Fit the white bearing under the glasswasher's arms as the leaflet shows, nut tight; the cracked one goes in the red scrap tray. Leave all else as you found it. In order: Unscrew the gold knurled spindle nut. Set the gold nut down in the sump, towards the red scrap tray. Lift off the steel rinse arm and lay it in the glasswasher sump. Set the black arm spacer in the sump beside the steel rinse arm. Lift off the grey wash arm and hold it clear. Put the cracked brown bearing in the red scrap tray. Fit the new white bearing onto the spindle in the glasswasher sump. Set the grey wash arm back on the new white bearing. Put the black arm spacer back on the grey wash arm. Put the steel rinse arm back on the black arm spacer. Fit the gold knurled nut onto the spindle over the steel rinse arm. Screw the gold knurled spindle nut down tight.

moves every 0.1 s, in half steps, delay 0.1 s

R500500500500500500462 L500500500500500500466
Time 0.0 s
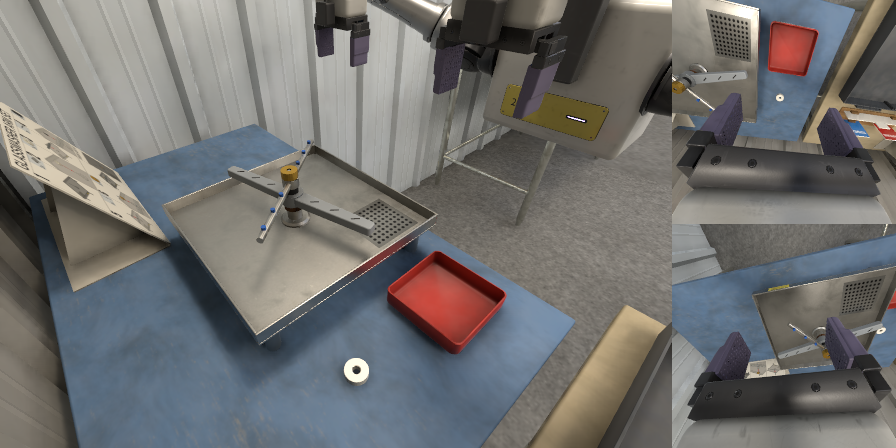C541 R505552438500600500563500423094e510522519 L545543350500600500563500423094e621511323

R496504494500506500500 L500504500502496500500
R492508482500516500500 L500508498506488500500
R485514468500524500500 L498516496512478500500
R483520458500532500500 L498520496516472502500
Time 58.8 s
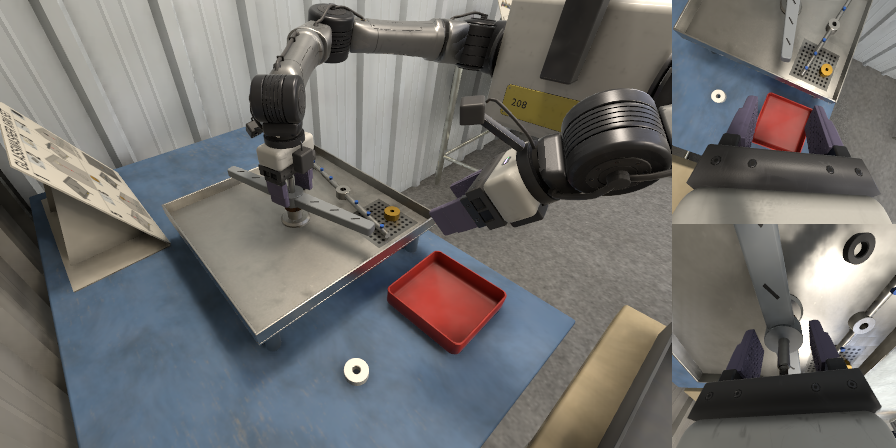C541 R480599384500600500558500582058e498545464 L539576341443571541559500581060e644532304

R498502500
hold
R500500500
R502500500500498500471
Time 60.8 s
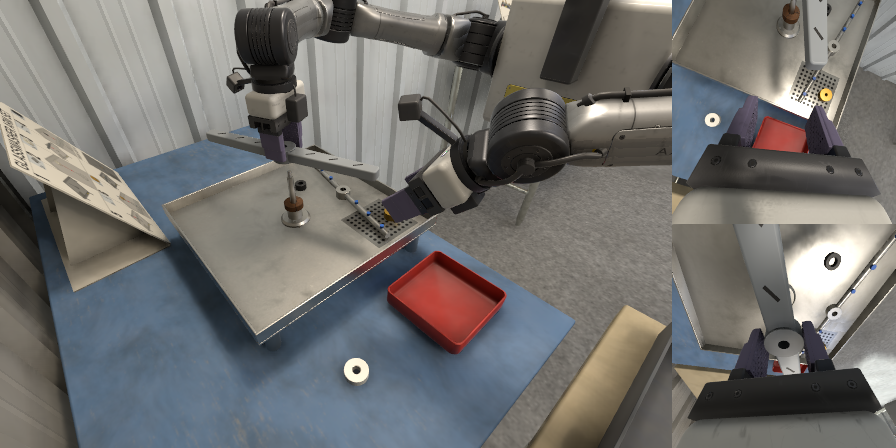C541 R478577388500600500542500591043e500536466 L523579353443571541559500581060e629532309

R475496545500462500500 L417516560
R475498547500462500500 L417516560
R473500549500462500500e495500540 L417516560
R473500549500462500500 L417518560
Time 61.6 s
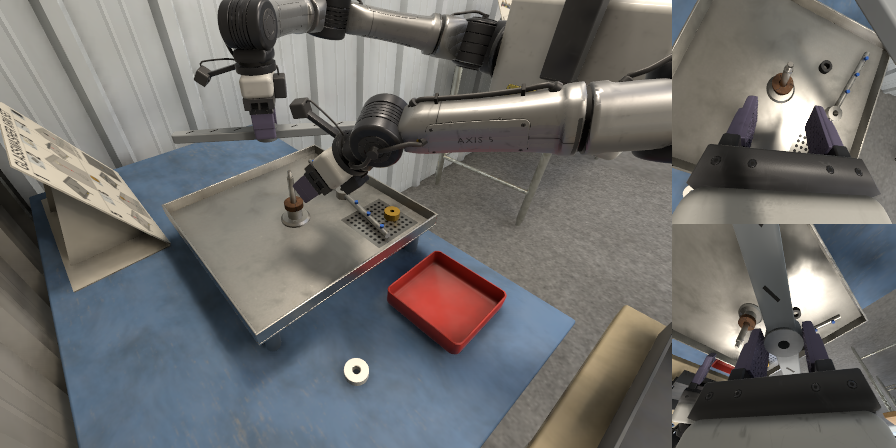C541 R466576407500600500486500599043e497538482 L489589378443571542559500581060e593540332

R473498547500464500500 L461542527
R477498541500468500500 L478526513e483516524
R483500530500476500500 L492512504
R490500518500486500500e502494514 L498502498
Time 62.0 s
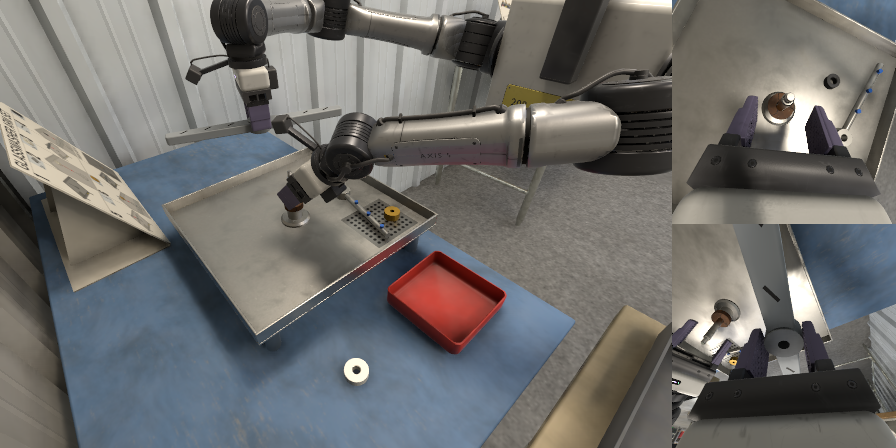C541 R461576417500600500460500592043e497540490 L481596383443571541559500581060e585548342

R496498506502494500500
hold
R500500500500500500500
R500500500
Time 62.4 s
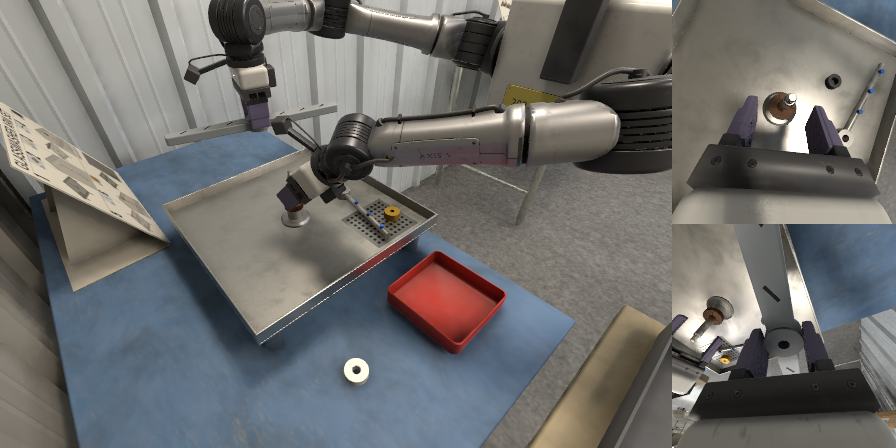C541 R460576418500600501458499591043e497539491 L481596383443571541559500581060e585548342

L494508504500500500488
L484518512
L476526517
L476526517
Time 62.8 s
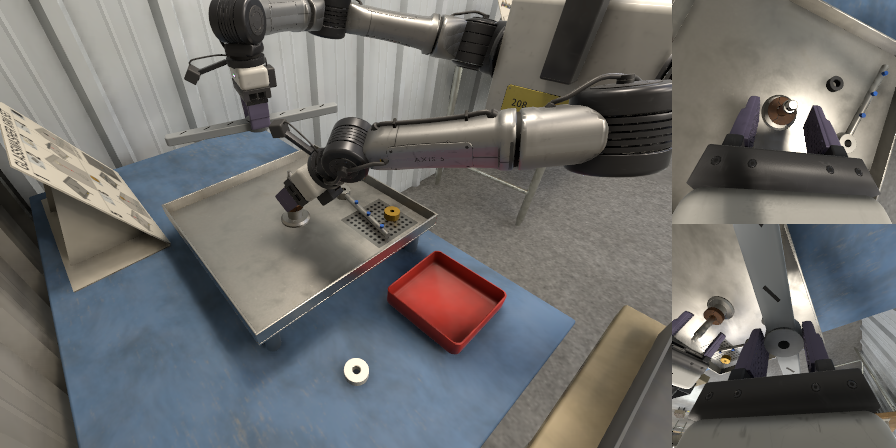C541 R460576418500600500458500591043e497539491 L479600385443571541559500581048e583551345

L482520512
hold
hold
hold
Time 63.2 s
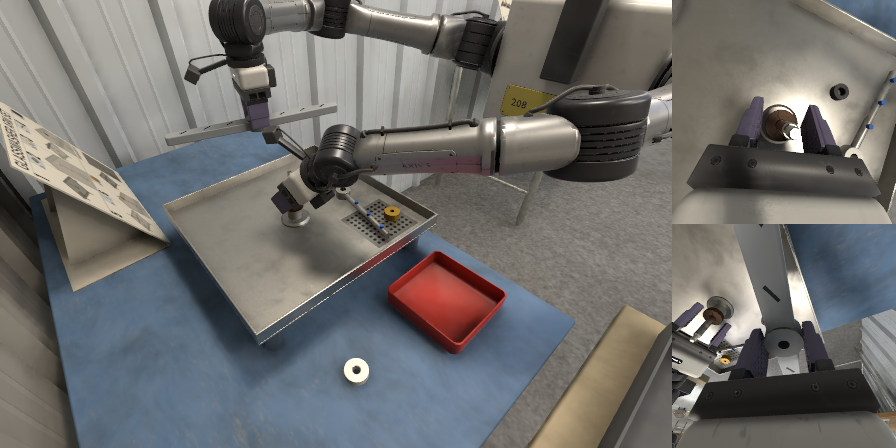C541 R460576418500600500458500591043e497539491 L476602387443571541559500581048e581554348

L500500500500500500475
hold
hold
hold
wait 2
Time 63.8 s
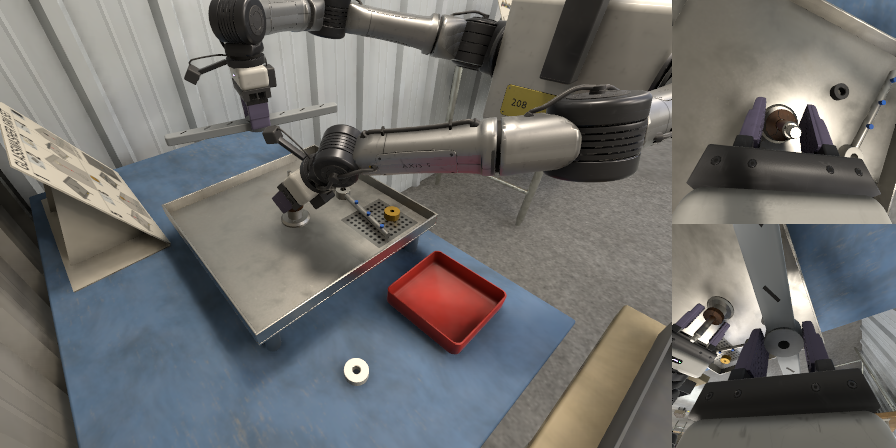C541 R460576418500600500458500591043e497539491 L476602387443571541559500581036e581554348

hold
hold
L500488500
L500464500
L500442500
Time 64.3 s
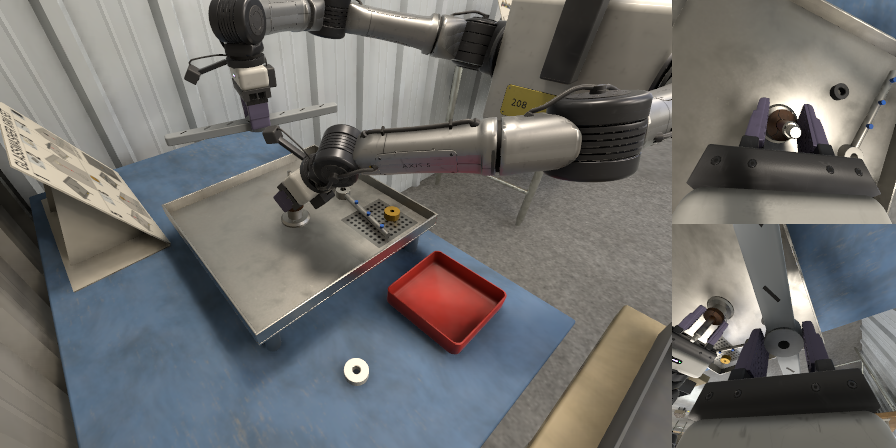C541 R460576418500600500458500591043e497539491 L476600387443571541559500581035e581552348

L500430500
L500424500
L500422500e502452506
L516434490
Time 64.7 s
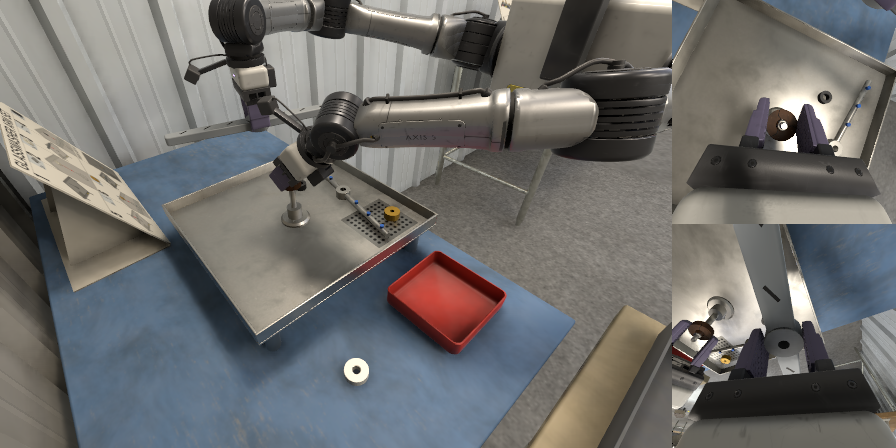C541 R460576418500600500458500591043e497539491 L476586387443571541559500581035e582543348

L545452473500504500500
L573470456
L591486448500506500500
L597498446500506500500e578474416
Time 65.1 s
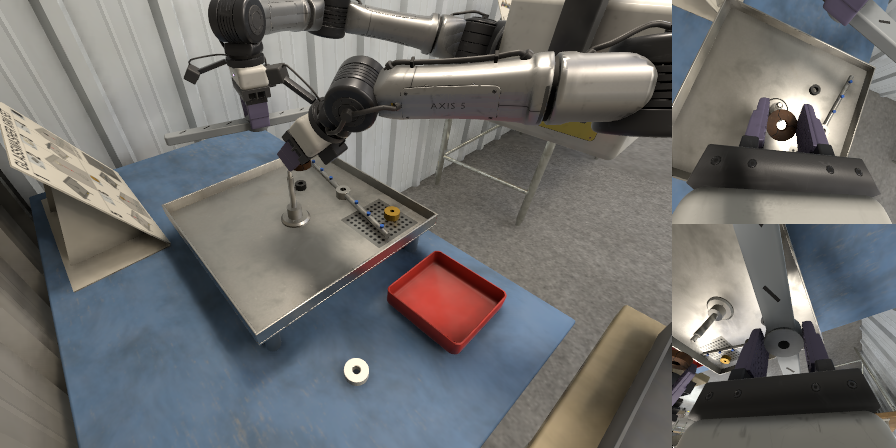C541 R460576418500600500458500591043e497539491 L485577382443571542560500580035e589536339

L599502444502506498500e584482420
L599500444502506498500e588486426
L599502442500506498500
L599502444500506500500
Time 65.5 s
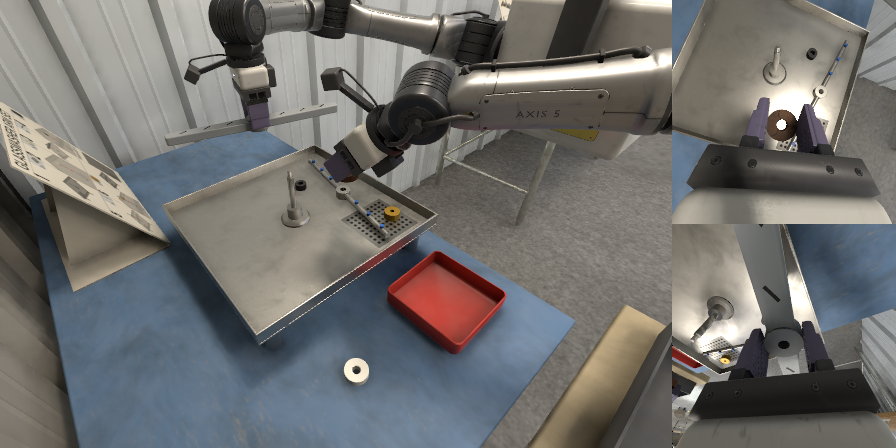C541 R460576418500600500458500591043e497539491 L508576369445571545563500578035e612531319

L599502444500506500500
L597506444
L595514444500506498500e595512456
L587534450500506498500
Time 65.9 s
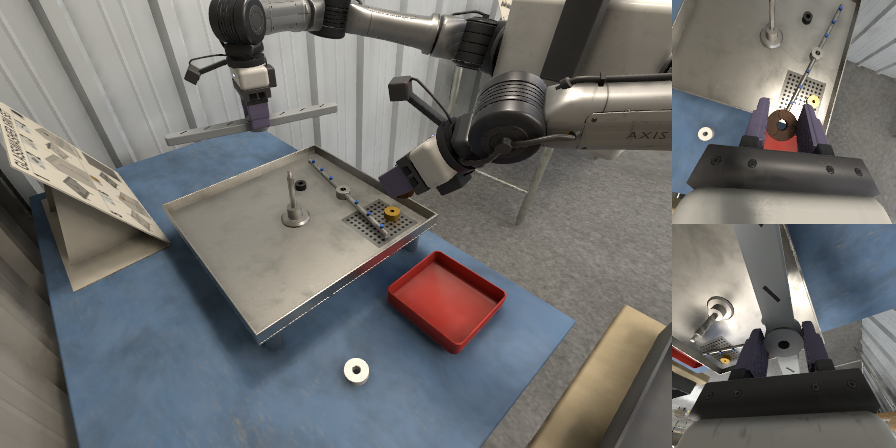C541 R460576418500600500458500591043e497539491 L528577357446571546565501576035e632533308

L571562458500508500500
L549590473500508500500
L526606487
L508610496500504500500
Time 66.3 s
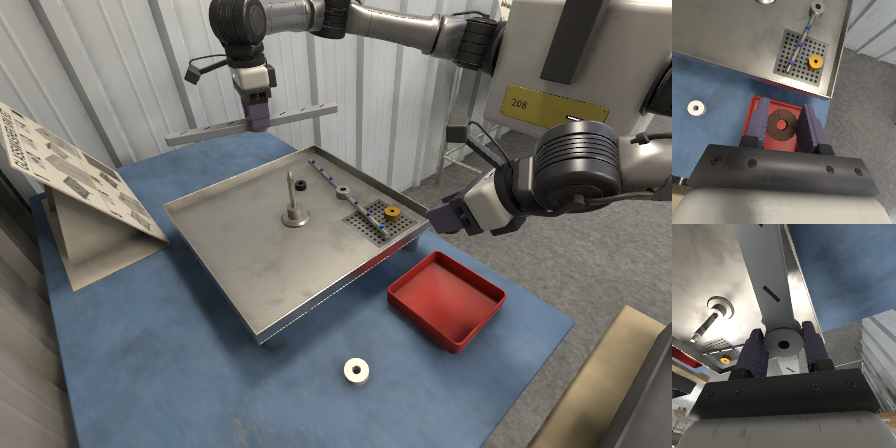C541 R461576418500600500458500591043e497539491 L542591349449571549569500572035e642544302

L502612500500504500500e482556498
L500598500500504500500
L500570500500504500500
L500542498
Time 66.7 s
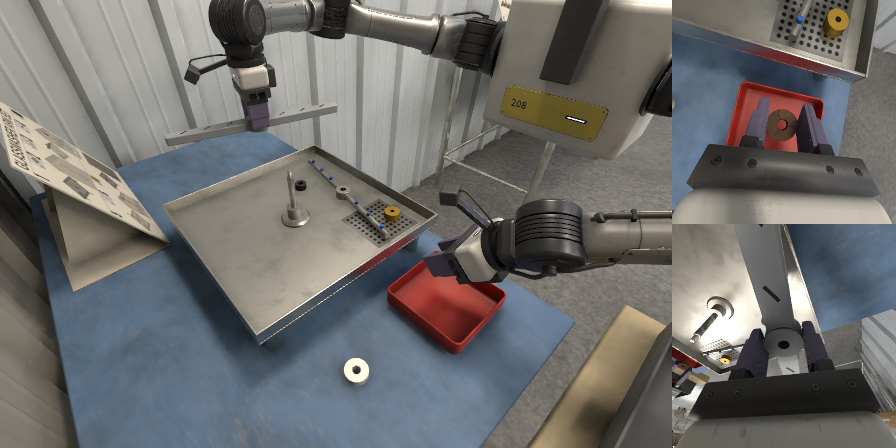C541 R460576418500600500458500591043e497539491 L542613349450571551571500570035e639555302

L500518498
L500504500
hold
hold
hold
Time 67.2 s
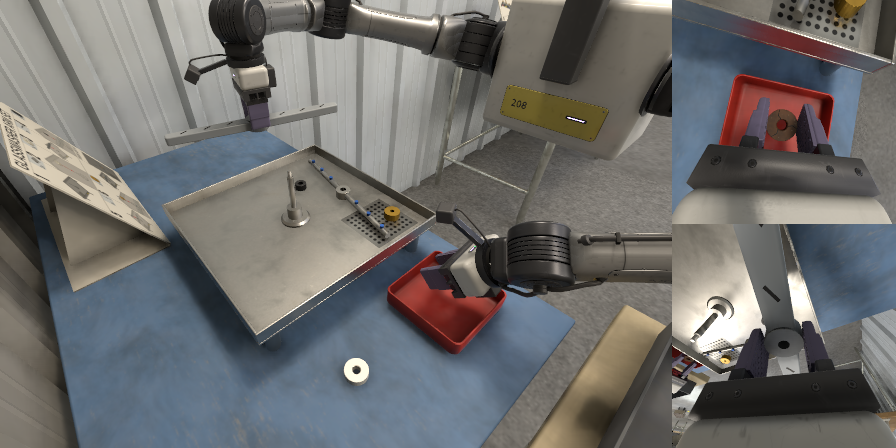C541 R460576418500600500458500591043e497539491 L542616349451571551572500570035e638556302

L500516500
L500534500
L500544500
L500544500
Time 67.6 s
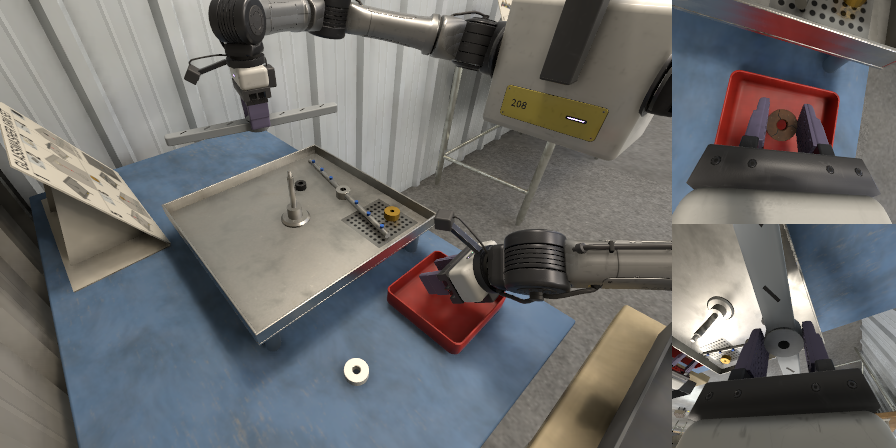C541 R460576418500600500458500591043e497539491 L542622349451571551572500570035e638560302

L500534500
L500522500500500500515
L500510498
hold
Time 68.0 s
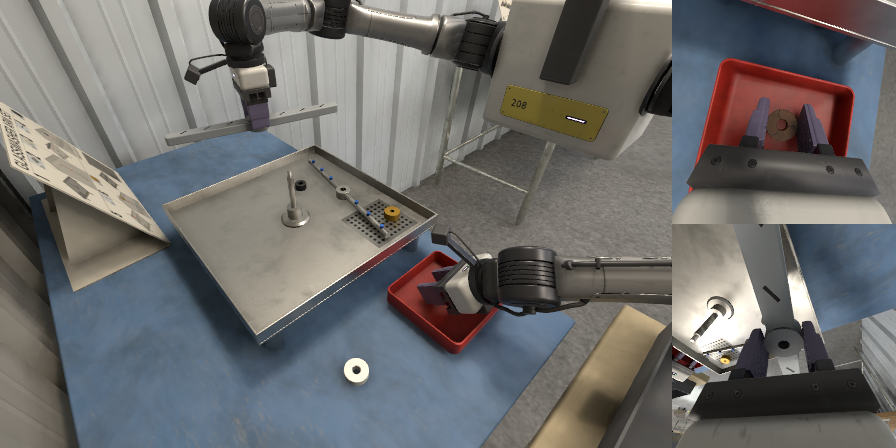C541 R460576418500600500458500591043e497539491 L542627349451571551572500569040e637563303

hold
hold
hold
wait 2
L500478500
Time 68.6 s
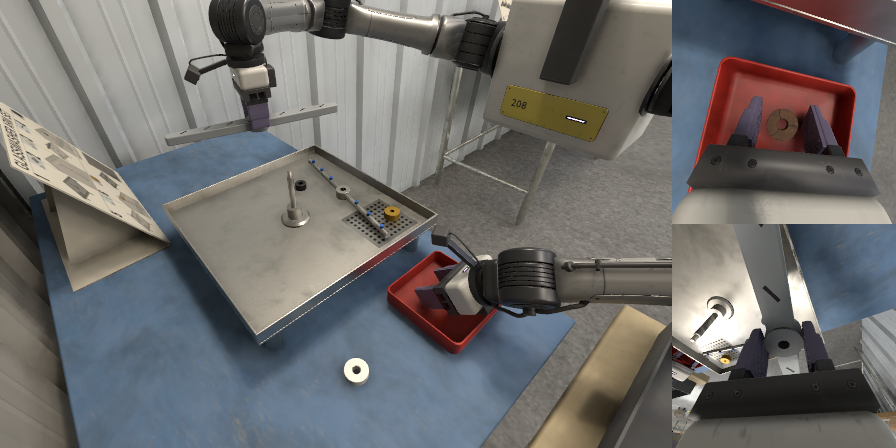C541 R460576418500600500458500591043e497539491 L542627349451571551572500570050e637563303

L496456498500498500504e502466498
L480444482500490500500
L461448465500482500500
L441464447500478500500
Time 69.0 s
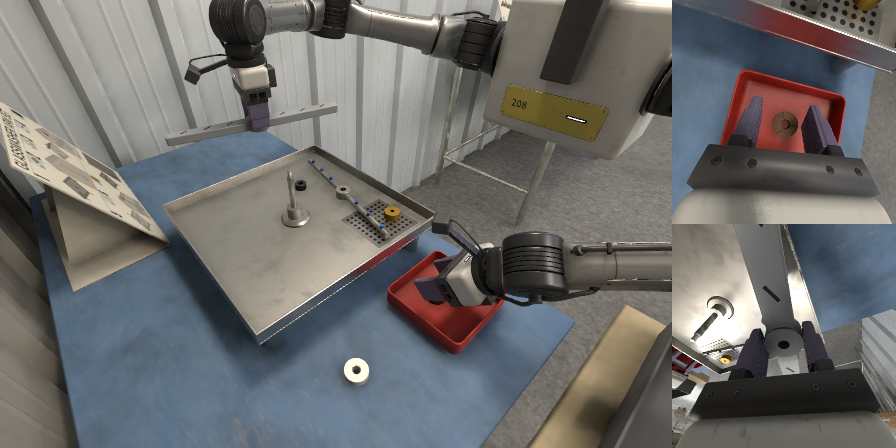C541 R460576418500600500458500591043e497539491 L538617345447571547567500574054e636556303

L426484434500478500500
L420498430500478500500
L418500428500478500500e448510519
L420502428500480500500
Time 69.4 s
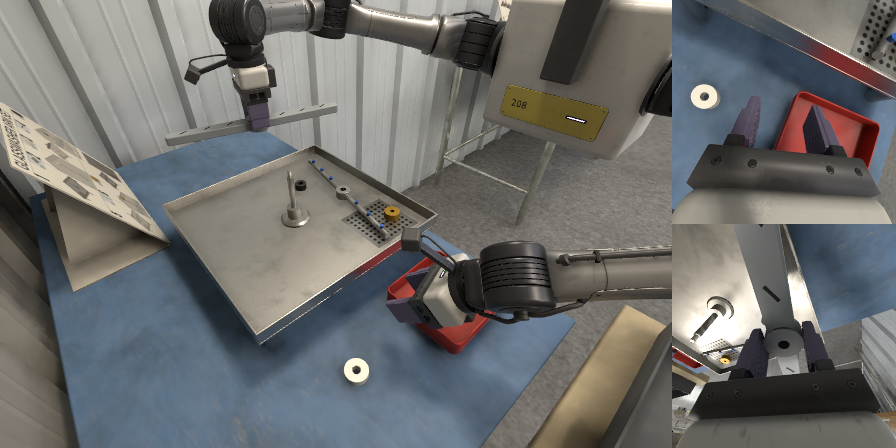C541 R460576418500600500458500591043e497539491 L525615333442571540556500583054e630558305

L420502426498480500500
L422508428498478500500
L428516434498476500500
L453528457500480502500
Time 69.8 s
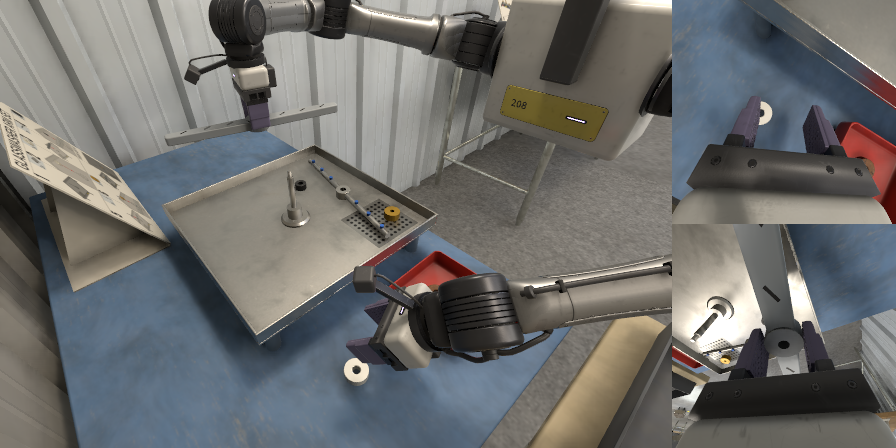C541 R460576418500600500458500591043e497539491 L506617316436571529541500591054e615564313

L480534482500488502500
L498528494498494500500
hold
hold
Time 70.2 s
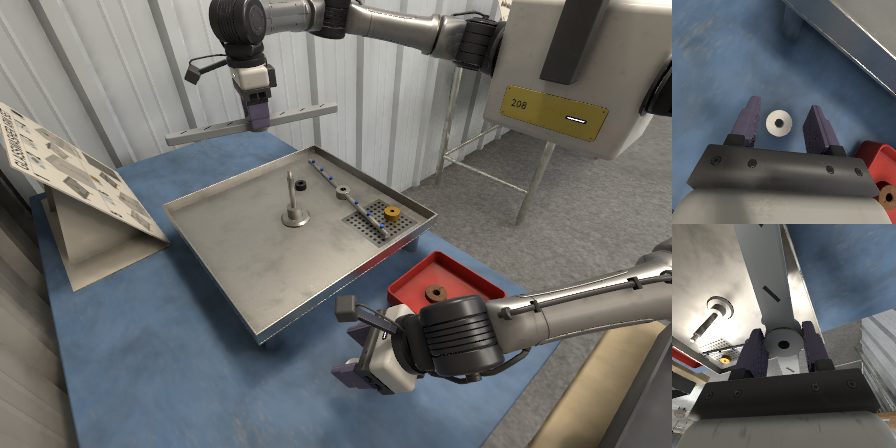C541 R461576418500600500458500591043e497539491 L504622314434571525536500593054e612567314

L498500500
hold
hold
hold
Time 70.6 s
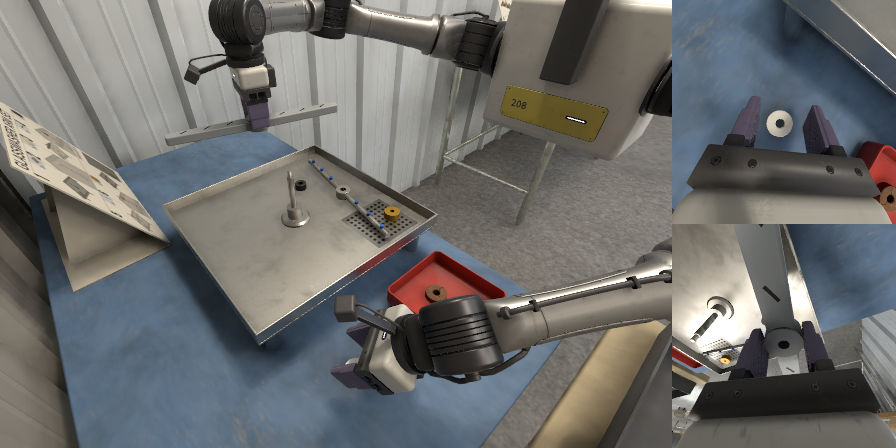C541 R460576418500600500458500591043e497539491 L504622314434571525536500593054e612567315

L500500502
hold
hold
hold
L498514498500500500496
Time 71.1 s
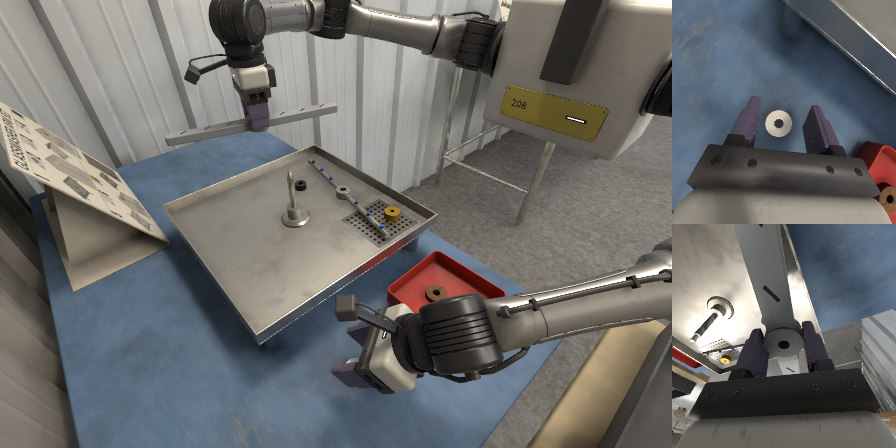C541 R460576418500600500458500591043e497539491 L504622314434571525536500593054e612567314

L498528498
L500534500
L500528500e494512506
L500516500
